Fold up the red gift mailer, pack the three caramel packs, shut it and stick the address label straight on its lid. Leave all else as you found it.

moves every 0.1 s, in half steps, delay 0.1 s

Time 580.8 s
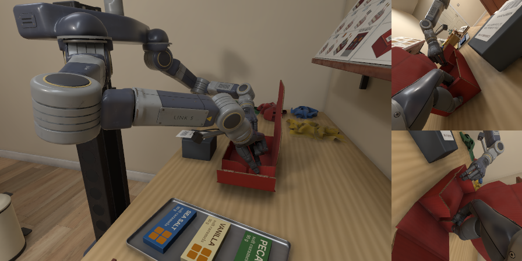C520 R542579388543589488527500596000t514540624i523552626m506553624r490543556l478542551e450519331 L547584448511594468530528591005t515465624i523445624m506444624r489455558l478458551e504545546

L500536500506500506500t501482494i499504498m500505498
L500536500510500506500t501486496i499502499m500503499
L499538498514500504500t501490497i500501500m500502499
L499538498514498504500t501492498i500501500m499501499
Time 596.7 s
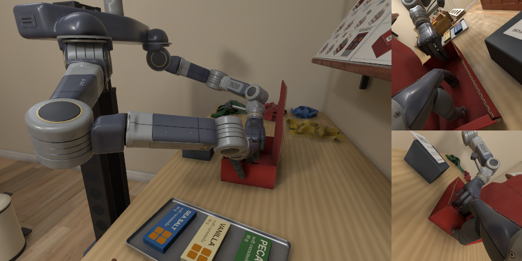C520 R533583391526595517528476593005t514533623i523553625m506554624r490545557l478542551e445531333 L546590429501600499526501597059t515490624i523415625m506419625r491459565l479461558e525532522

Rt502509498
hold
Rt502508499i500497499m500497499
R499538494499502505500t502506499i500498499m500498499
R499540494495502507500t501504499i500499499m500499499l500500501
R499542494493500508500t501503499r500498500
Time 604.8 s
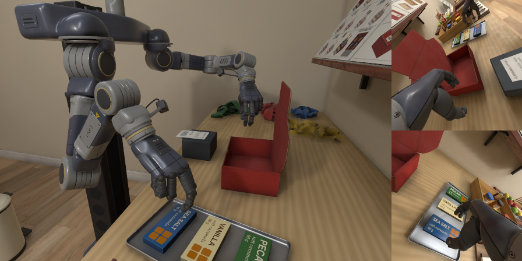C520 R486571346500600500585500447059t515509624i523584626m506584625r490540566l479539560e417577381 L545560448500600500494500600059t515490624i523416625m506416625r491459566l479461560e518515545

hold
hold
R520506470500502500500
R543514438500504500500
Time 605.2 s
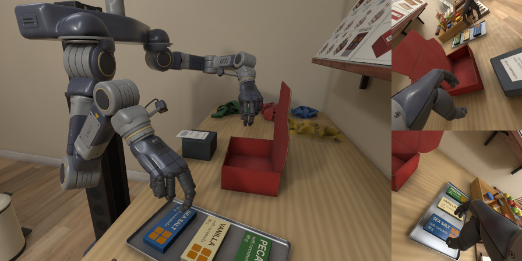C520 R486572345500600500585500447059t515509624i523584626m506584625r490540566l479539560e417578382 L545560448500600500494500600059t515490624i523416625m506416625r491459566l479461560e518515545

R549516430
R549516430500502500500
R550514431500504500500
R549514432499504498500
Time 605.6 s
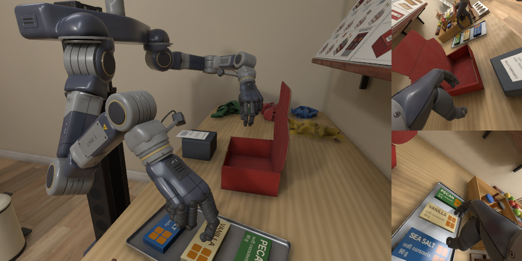C520 R497576329499600501583501445059t515509624i523584626m506584625r490540566l479539560e419573368 L545560448500600500494500600059t515490624i523416625m506416625r491459566l479461560e518515545

R548514431499504498500e519470449
R550514431499504498500e522468450
R550514431
R546516436499504498500
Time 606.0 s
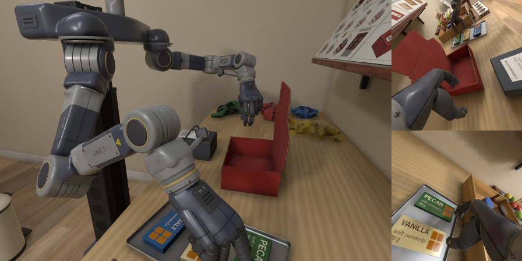C520 R509579314499600501582501443059t515509624i523584626m506584625r490540566l479539560e424566356 L545560448500600500494500600059t515490624i523416625m506416625r491459566l479461560e518515545

R526528462
R507540489
R496542498
R497546499
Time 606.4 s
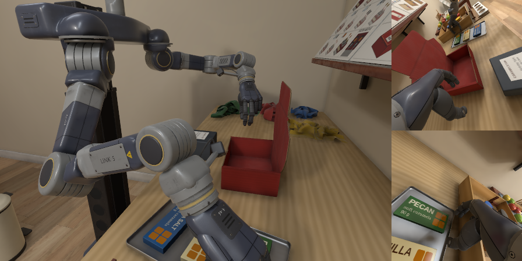C520 R514582307500600497581498442059t515509624i523584626m506584625r490540565l478539559e428563353 L545560449501600500494500600059t515490624i523416625m506416625r491459566l479461560e518515545

R497548499
hold
R496548500l501500501
Rr499501501
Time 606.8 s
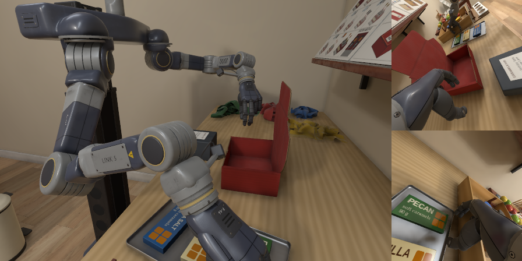C520 R514582306500600493581496442059t515509624i523584626m506584625r490540565l478539559e428564354 L545560449500600500494500600059t515490624i523416625m506416625r491459566l479461560e518515545

hold
Rl502501501
Rt500505500i500497500m500496500l501501501
R496546500t500506500i500496500m500495500r501500501
Ri500495500m500495500r501500500
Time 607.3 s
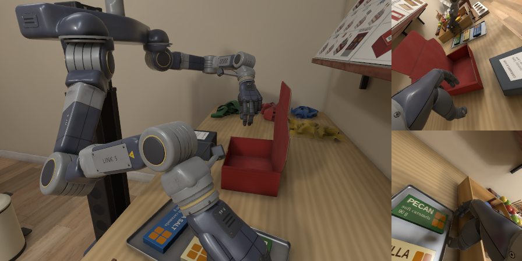C520 R514582306500600492581495442056t515511624i523583626m506582625r489540566l479538559e428564354 L545560449500600500494500600059t515490624i523416625m506416625r491459566l479461560e518515545

R496546500t500504500i500495500m500495500
Rt500499500i500499500m500499500
Rt500505500i500498500m500498500l501501501
Rt500511499i500495499m500495499r500500497l500501499
Rt501518497i500492499m500492498l501501498
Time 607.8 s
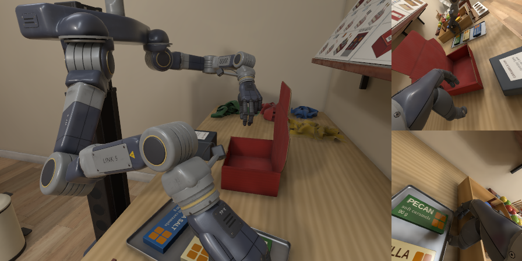C520 R514582306500600492581495442048t515515624i523578626m506578625r490540566l478538558e428564354 L545560449500600500494500600059t515490624i523416625m506416625r491459566l479461560e518515545

Rt501516497i500491499m500491498r500500497l501500497
Rt500490501i500505500m500506501r500500502l501500502
Rt499479503i500513501m500514502
R493544504t499479502l501501504
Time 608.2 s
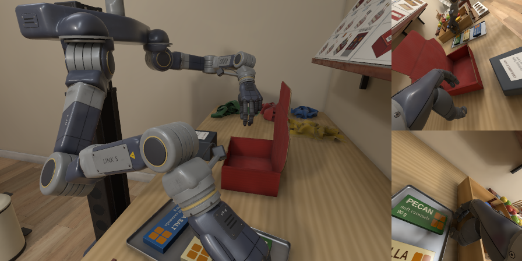C520 R515582306500600493581496442025t516531622i523571625m506570624r490540562l478538556e428563353 L545560448500600500494500600059t515490624i523416625m506416625r491459566l479461560e518515545

Rr500501503
Rr500501504l502501504
R496544500l502502504
hold
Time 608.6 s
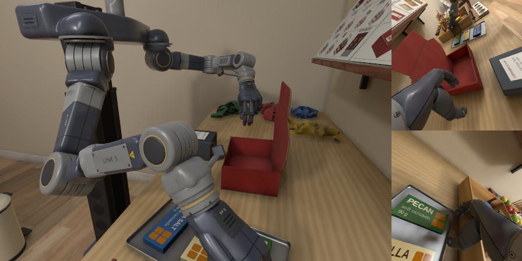C520 R514582306500600493581496442059t515510624i523584626m506584626r490540566l478538558e428564353 L545560449500600500494500600059t515490624i523416625m506416625r491459566l479461560e518515545

R495542499
R495534499l501503503
R496514498r501501500
R496486498
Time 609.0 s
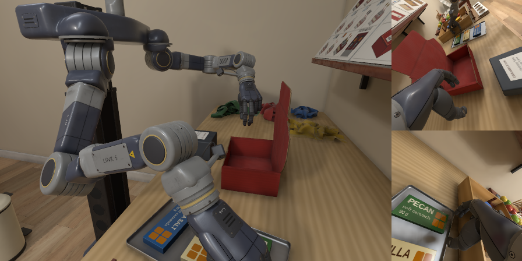C520 R514582307500600493581496441059t515510624i523584626m506584626r490540568l480539560e428564353 L545560449500600500494500600059t515490624i523416625m506416625r491459566l479461560e518515545

R496456498e503472470
R495430496r500500499l500500501
R494450501l499499499
R496482505
